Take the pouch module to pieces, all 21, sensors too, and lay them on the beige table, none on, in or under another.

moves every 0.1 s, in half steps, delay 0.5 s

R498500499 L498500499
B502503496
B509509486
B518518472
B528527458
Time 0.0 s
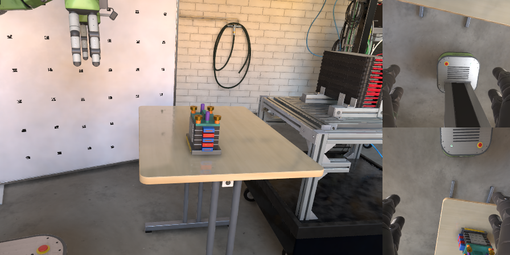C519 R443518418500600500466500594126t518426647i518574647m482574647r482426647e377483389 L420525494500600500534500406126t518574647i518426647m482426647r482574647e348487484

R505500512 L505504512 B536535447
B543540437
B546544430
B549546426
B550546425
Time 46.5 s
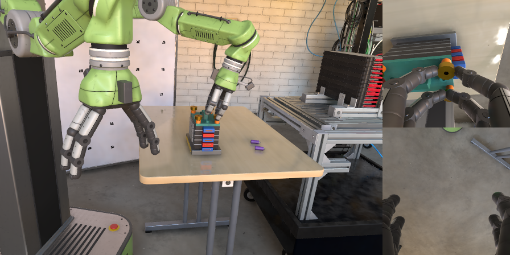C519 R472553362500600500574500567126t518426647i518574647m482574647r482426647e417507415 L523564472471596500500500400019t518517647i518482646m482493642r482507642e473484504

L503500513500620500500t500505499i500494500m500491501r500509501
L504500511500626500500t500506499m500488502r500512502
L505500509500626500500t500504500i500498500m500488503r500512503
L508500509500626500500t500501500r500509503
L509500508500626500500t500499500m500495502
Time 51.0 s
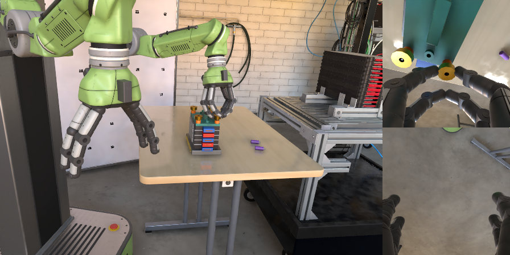C519 R471553363500600500574500567126t518426647i518574647m482574647r482426647e417507415 L529564470515596476584500554020t518518646i518482646m482493642r482506642e450515515

L494498513500374500500e535472464
L491498514500374500500
L490498512502372501500
L488498511500372500500
L486498507500372500500
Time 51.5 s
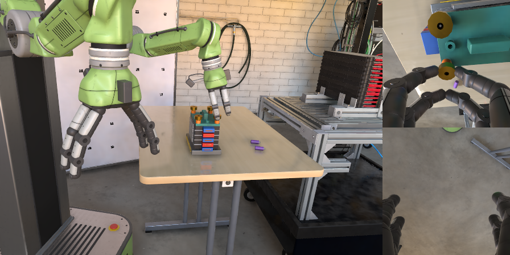C519 R471553363500600500574500567126t518426647i518574647m482574647r482426647e417508415 L531564473528596503489500599020t518518646i518482646m482493642r482506642e447512511

L486498504500372500500
L486498501499374502500e556450487
L486496498500374500500
L485494496500372500500
L488494493500372500500
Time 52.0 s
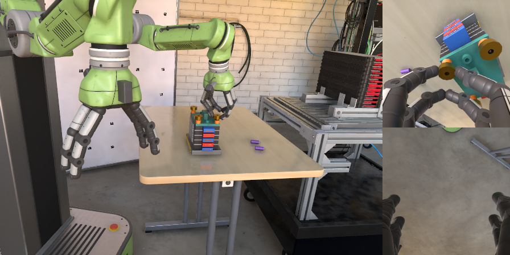C519 R472553362500600500574500567126t518426647i518574647m482574647r482426647e417507415 L529564476510596527406500533019t518518646i518483646m482493642r482506642e458502502

L491492492498374499500
L494490492500384500500
L497492495500424500500
hold
Le492546506
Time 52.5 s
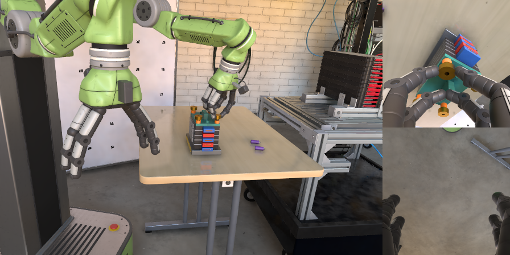C519 R472553363500600500574500567126t518426647i518574647m482574647r482426647e417508415 L525564475480596521429500429019t518518646i518483646m482493642r482506642e471488499

L499498502t500492498i500512496m500499501r500501501
Lt500495499i500507498m500495502r500505502
L497492503
L493484505500502500500
L476474513500520500500
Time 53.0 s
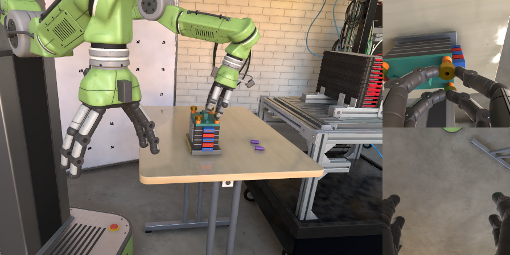C519 R471553363500600500574500567126t518426647i518574647m482574647r482426647e417508415 L523563473471596500500500400019t518518646i518483646m482493642r482506642e473484504

L453470525500544500500
L431476539499576502500t500493498i500508497m500501500r500499500
L416488547499600502500t500492497i500510496m500502499r500498499
L418498548502612501500t500491497i500512496m500504499r500496499
L426500545502614501500t500490496i500513495m500505498r500495498
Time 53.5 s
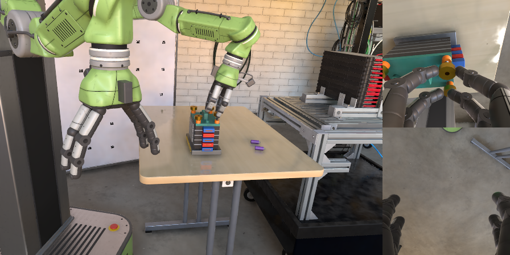C519 R472553363500600500574500567126t518426647i518574647m482574647r482426647e417508415 L523561473471596500500500400021t518519647i518482646m482489644r482510644e472484504

L434500541502614501500t500489496i500515495m500505498r500495498
L438504537502614501500t500488496i500516494m500505498r500495498
L445514532503614503500t500489496
L451526527503614503500
L469546518502612501500
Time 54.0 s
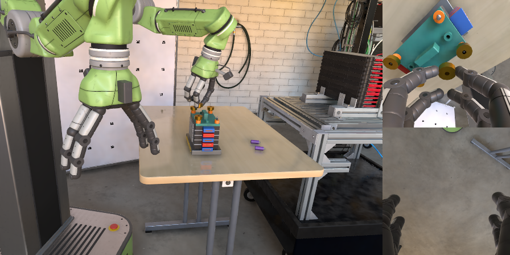C519 R471553363500600500574500567126t518426647i518574647m482574647r482426647e417508415 L507557482479596517437500422020t518518647i518482646m482490644r482509644e453489509

L484564510500612500500
L496578502500612500500
L503584497500612500500
L504592493500612500500
L505596491498606499500
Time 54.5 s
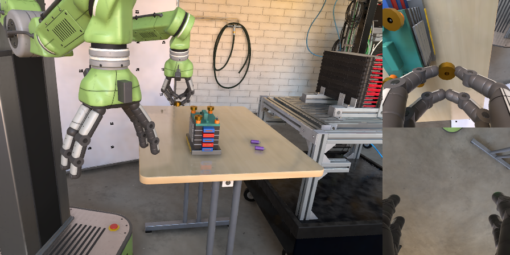C519 R471553363500600500574500567126t518426647i518574647m482574647r482426647e417508415 L493559490504596528401500511019t518518647i518483646m482493643r482506643e429500519

L501582493498578499500
L501560496500548497500
L498536499498522499500
L500520500
Lt500491496i500514495m500501499r500499499
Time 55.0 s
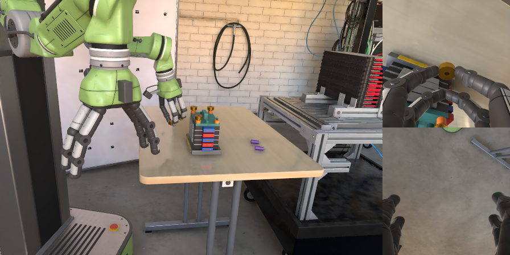C519 R472553363500600500574500567126t518426647i518574647m482574647r482426647e417508415 L493579490525596513455499589019t518518647i518483646m482493643r482506643e417513529

L499502502t500494498i500509497m500497501r500503501
Lt500495498i500507498m500495502r500505502
hold
hold
Lr500501500
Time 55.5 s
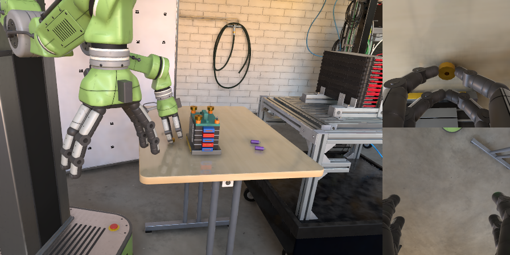C519 R472553363500600500574500567126t518426647i518574647m482574647r482426647e417508415 L493593489528596502494500600019t518518647i518483646m482493643r482506643e414518531

L498500499
hold
hold
hold
Lt500497499i500504499
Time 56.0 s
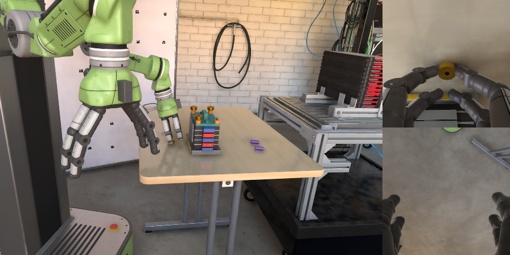C519 R472553363500600500574500567126t518426647i518574647m482574647r482426647e417508415 L493594489528596502493500600020t518519647i518482647m482488644r482510644e414518531

Lt500501500i500501500
Li500499500m500499500r500501500
L499498502t500502500i500498500m500498500r500502500
L499488502t500502500i500498500m500497500r500503500
L499472502500504500500t500503500i500497500m500496500r500504500
L500438497500526500500t500505500i500495500m500491501r500510501
L498406496500554500500i500495500m500490502r500510502
L498386493500584500500t500502500r500509502
L498384493500604500500m500495501
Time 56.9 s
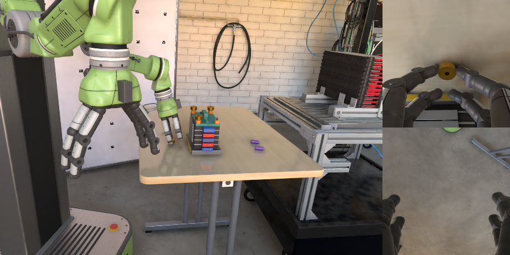C519 R472553363500600500574500567126t518426647i518574647m482574647r482426647e417508415 L493594488528596502493500600024t518521647i518480647m482487645r482512644e414518531

L508394496500614500500r500503501
L524412502500616500500
L551446514500616500500m500499500
L574476523500616500500r500501500
L590496533500614500500
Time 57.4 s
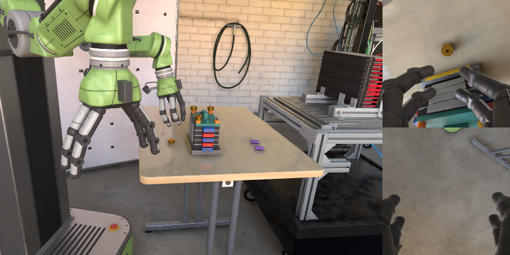C519 R471553363500600500574500567126t518426647i518574647m482574647r482426647e417508415 L493573487526596490536500593035t518526647i518475647m482477646r482523646e411514533

L596500538500610500500
L593502539500594500500
L583498535500570497500
L549498523500538497500
hold
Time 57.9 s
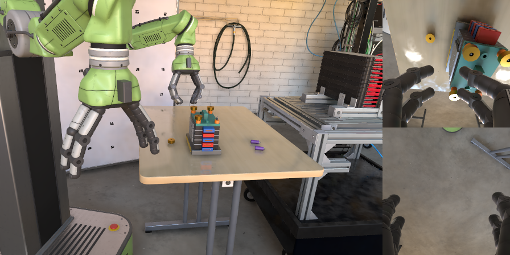C519 R471553363500600500574500567126t518426647i518574647m482574647r482426647e417508415 L504558489505596472598500518035t518525647i518474647m482475646r482525647e424511527

hold
hold
L499498502501500498500
hold
L499508502500506500500e503494500
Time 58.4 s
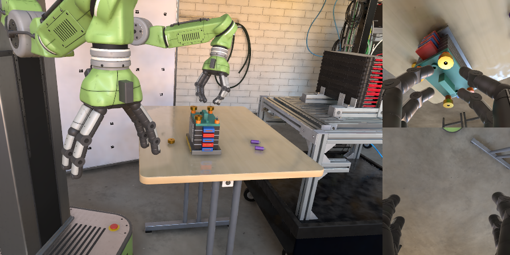C519 R472553363500600500574500567126t518426647i518574647m482574647r482426647e417508415 L522559497486595474590501456035t518525647i518474647m482475646r482525647e454506524

L496524502500516500500
L494530500500520500500
L496528502
L499516502500506497500
L497508500
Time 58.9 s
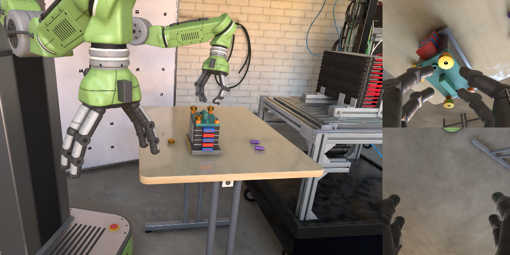C519 R472553363500600500574500567126t518426647i518574647m482574647r482426647e417508415 L522559497487596474590500456035t518525647i518474647m482475646r482525647e454506524

hold
hold
hold
Lt500494500i500506500m500505500r500494500
L499500502500498500500m500510500r500490500
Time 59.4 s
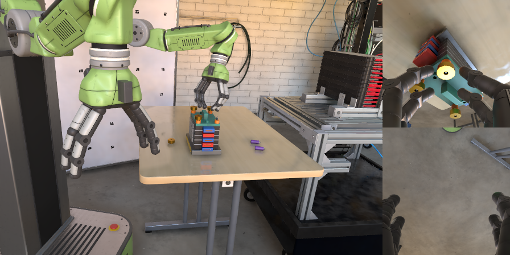C519 R472553363500600500574500567126t518426647i518574647m482574647r482426647e417507415 L522565497485596476584500446035t518525647i518474647m482475646r482525647e455507524

Lt500494500r500495500
L499498502t500494500i500506500m500505500r500495500
Lt500498499i500502499
L499498502500492500500t500494497i500509496m500506497r500492497
L503498500500452500500t500490495i500516493m500513494r500486494
L508498499500406500500t500487495i500519493m500516493r500484493
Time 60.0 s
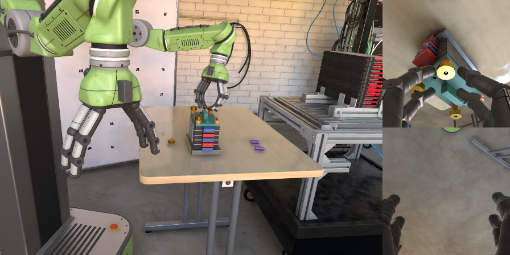C519 R472553363500600500574500567126t518426647i518574647m482574647r482426647e417507415 L522565497485596476585500447027t518521647i518478647m482478647r482521647e454507524

L511498499500380500500
L510496501500374500500m500507498
L510498503500374500500
L510498506498374499500
L509498508500374500500t501487495
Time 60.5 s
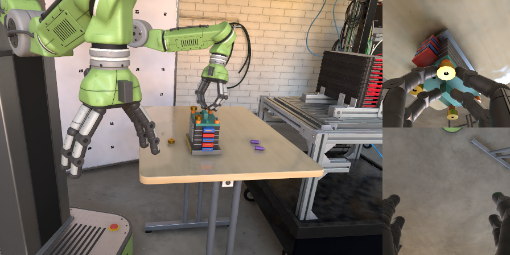C519 R472553363500600500574500567126t518426647i518574647m482574647r482426647e417507415 L522565497488596474591500458020t518518646i518481646m482489644r482511644e453508524

L507498511500372500500
L504498511500374500500
L501498511500374500500
L497498513500372500500
L495498512500372500500
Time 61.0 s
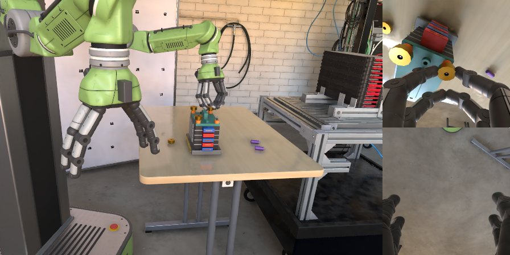C519 R471553363500600500574500567126t518426647i518574647m482574647r482426647e417507415 L526565497517596478579500561019t518517646i518483646m482494642r482506642e439510525

L493498512500374500500
L489498509500374500500
L488498508502372501500
L488498505500372500500
L486498501500372500500
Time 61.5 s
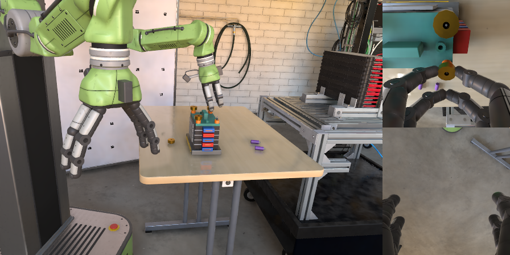C519 R472553363500600500574500567126t518426647i518574647m482574647r482426647e417507415 L527565501528596506479500598019t519517646i518483646m482494643r482506642e437508522

L484498500499374502500e560464485
L487498497499374502500e556478492
L487498494499372502500
L488496493499372502500
L491496489499372502500
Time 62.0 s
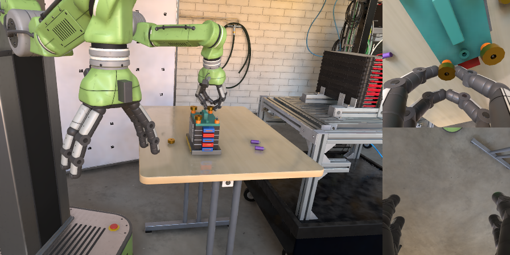C519 R472553363500600500574500567126t518426647i518574647m482574647r482426647e417507415 L525565504507596528403500524019t519518646i518483646m482494643r482506642e449500516

L493498489500374500500
L496498489500382500500
L498496493498424499500
L498498496498470499500
L498498499500494500500
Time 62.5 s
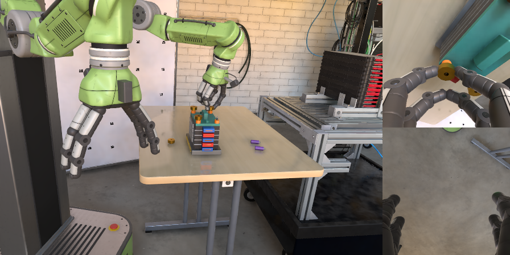C519 R472553363500600500574500567126t518426647i518574647m482574647r482426647e417508415 L521565503478596518436500423019t518517646i518482646m482494643r482506642e462491515

hold
hold
Lt500491497i500514495m500504498r500495498
Lt500497499i500505498m500502499r500498499
L499498502t500501500i500499500m500499500r500501500
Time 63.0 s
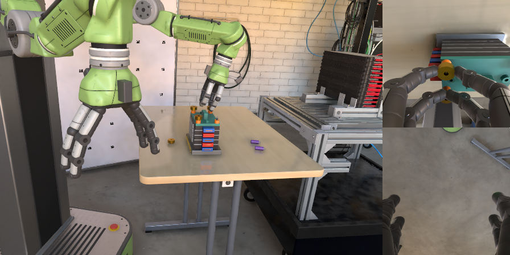C519 R471553363500600500574500567126t518426647i518574647m482574647r482426647e417508415 L520565500472596497510500400019t519517646i518482646m482494643r482506642e464488519

L499498502500508500500t500501500i500499500m500499500
L499498507500550500500t500502500i500499500m500498500r500502500
L498500512498596499500t500502500i500498500m500498500r500502500
L501500514498622499500t500506500i500495500m500492501r500508501
L503500513500626500500t500506500i500495500m500487503r500512503
L507498511501626498500t500504500i500497500m500487503r500512503
L508500509501626498500t500501500m500490503r500509503
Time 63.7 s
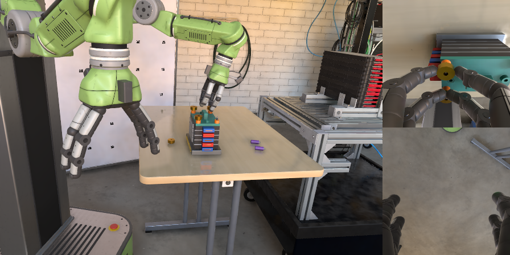C519 R472553363500600500574500567126t518426647i518574647m482574647r482426647e417508415 L520565500471596498509500400022t519518646i518480647m482493643r482508643e464488518

L510500506500626500500r500506501
L510500503500626500500i500501500m500497501
L512500502500626500500r500502500
L510500498500626500500m500499500
L509498495500626500500
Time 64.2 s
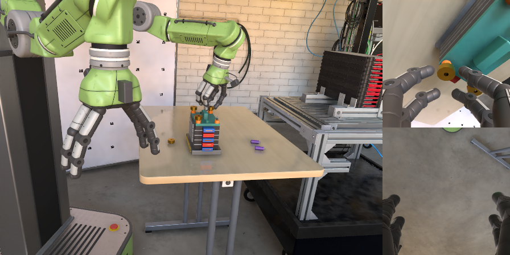C519 R472553363500600500574500567126t518426647i518574647m482574647r482426647e417508415 L521565503482596522422500438034t519525646i518475647m482482645r482518645e460495514

L508500494501628498500
L506500492501628498500
L503500490500626500500
L501498490498626499500
L498500490498628499500
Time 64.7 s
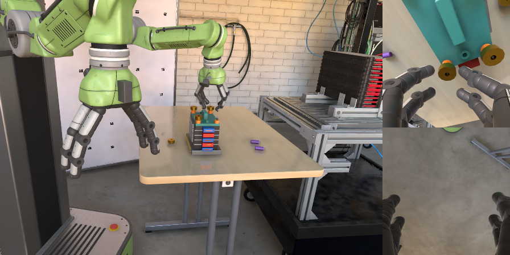C519 R472553363500600500574500567126t518426647i518574647m482574647r482426647e417508415 L525565503512596525410500543033t519525646i518475647m482476647r482524646e446506517

L496500489500628500500
L493498489500626500500
L489498491498626499500
L487498494498626499500
L487498497500626500500
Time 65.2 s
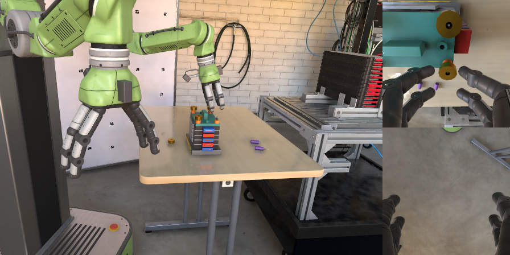C519 R472553363500600500574500567126t518426647i518574647m482574647r482426647e417508415 L527565500528596500499500600033t519525646i518476647m482476647r482524646e437513523

L487498500500628500500
L487500503500628500500
L486500504500618500500
L492498504500576500500
L495498503500530500500
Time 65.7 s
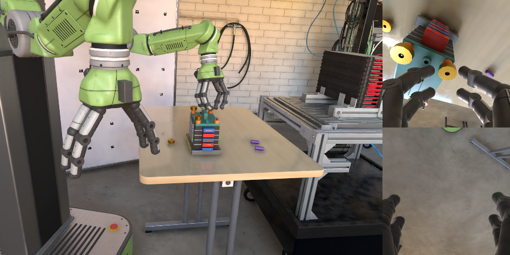C519 R472553363500600500574500567126t518426647i518574647m482574647r482426647e417508415 L525565497513596474590500544033t519525646i518476647m482476647r482524646e442514525

L496498502
hold
hold
hold
Lt500495500i500506500m500505500r500496501
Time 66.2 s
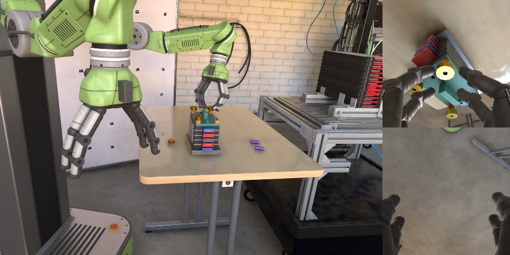C519 R472553363500600500574500567126t518426647i518574647m482574647r482426647e417508415 L522565497485596476586500448033t519525646i518476647m482476647r482524646e455510524

Lr500491501
Lt500495500m500505500r500496500
Lt500495500i500506500m500505500r500494500
Lt500495500i500501500m500505500
L500498500500492500500t500497499i500506498m500505498r500494498
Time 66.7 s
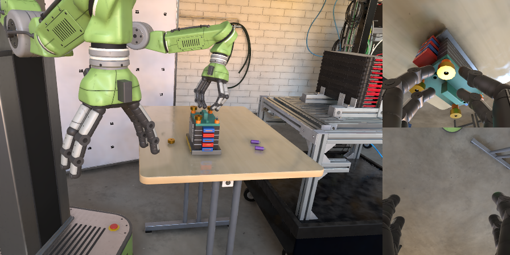C519 R471553363500600500574500567126t518426647i518574647m482574647r482426647e417508415 L522565497485596476585500447033t519525646i518476647m482476647r482524646e455509524

L503500500500450500500t500494497i500512495m500509496r500489496
L507500498500404500500t500491495i500518492m500513494r500485493
L508498499500380500500t500491496i500517493m500510496r500489495
L512498502500376500500t500489496i500517494m500507497r500492497
L512498505501374498500m500505498
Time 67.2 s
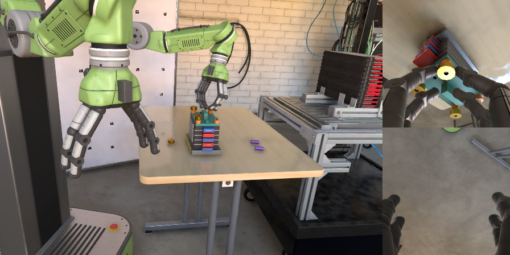C519 R472553363500600500574500567126t518426647i518574647m482574647r482426647e417508415 L522565497485596476585500447021t519518647i518481647m482483647r482517647e455509524

L510498506501374498500
L508498509500374500500r500495498
L507498511500372500500
L503498513500372500500
L500498513500374500500
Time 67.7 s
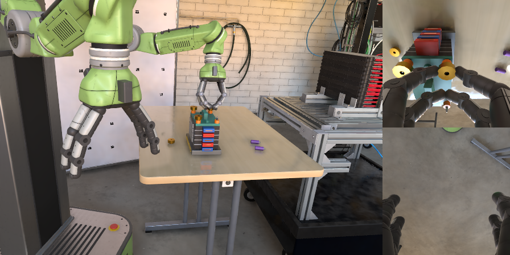C519 R471553363500600500574500567126t518426647i518574647m482574647r482426647e417508415 L524565496505596472598501521019t518518646i518483646m482493642r482505642e445512525

L497498513500374500500
L494498513500374500500
L491498511500374500500
L489498509500374500500
L488498508500374500500
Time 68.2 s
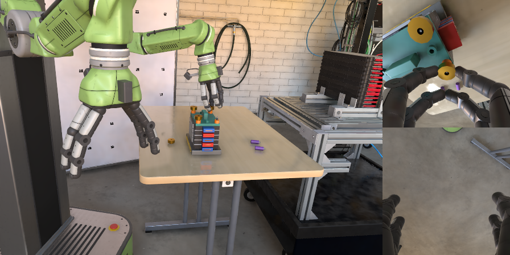C519 R472553363500600500574500567126t518426647i518574647m482574647r482426647e417508415 L527565499527596494523500597019t518518646i518483646m482493643r482505643e436512524

L486498504500374500500
L486498501499374502500e562460479
L484498500499372502500
L485498496499372502500e557462491
L487496494500372500500e550476500
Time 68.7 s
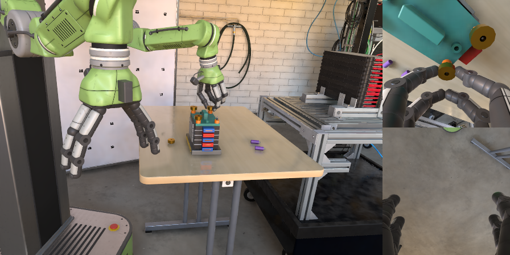C519 R472553363500600500574500567126t518426647i518574647m482574647r482426647e417508415 L526565503518596522423500564019t518518646i518483646m482493643r482505643e443506519

L489496491500372500500e540488508
L491498489499374502500
L495498488497374500500
L496496489498380499500
L498496493498422499500
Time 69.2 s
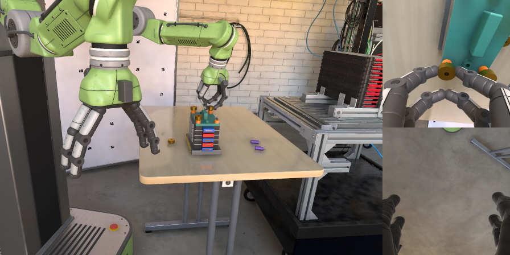C519 R472553363500600500574500567126t518426647i518574647m482574647r482426647e417507415 L522565504488596526409500458019t518518646i518483646m482493643r482505643e457496514

Le498534509
L498498499499494502500
hold
hold
Lt500492497i499513496m500504499r500496499
